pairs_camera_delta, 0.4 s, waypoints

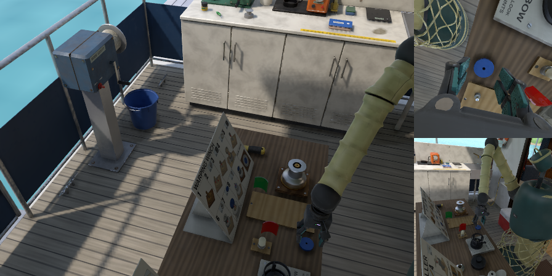R 364 347 1209, 0 73 68, -98 -15 16, 64. Camera 1960, 0 -74 -68

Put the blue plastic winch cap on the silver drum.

position x=-2 y=+28 z=+29 rotation rx=-0.3 ry=-0.5 rz=-0.3
